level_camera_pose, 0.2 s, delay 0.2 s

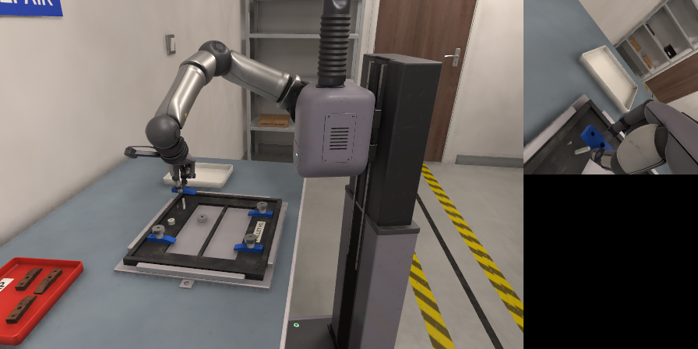R -203 387 815, 0 100 0, 18 0 98, 5, tips 13 27 104, 13 51 105, 5 38 53, -9 36 47. Base. Camera 458, 0 40 92, 100 0 0
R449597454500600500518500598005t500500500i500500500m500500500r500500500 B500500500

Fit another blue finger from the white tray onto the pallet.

R450601454501600502518498598000t501508497i501492498
